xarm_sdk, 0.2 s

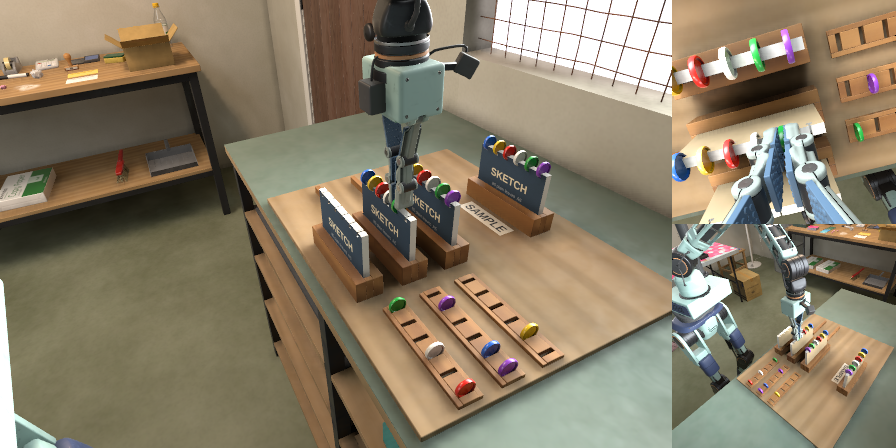R 576 16 142, 1 -1 -100, -20 -98 0, 4. Base. Camera 212 -377 457, 45 70 -56, 81 -58 -7
arm.set_servo_cartesian([576.3, 16.0, 141.9, 179.8, -0.6, -11.5])
arm.set_gripper_position(23)
base.move(0.0, 0.0, 0.0)

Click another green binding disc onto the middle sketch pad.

arm.set_servo_cartesian([575.8, 16.3, 134.9, 179.7, -0.4, -11.5])
arm.set_gripper_position(0)
base.move(0.0, 0.1, 0.0)
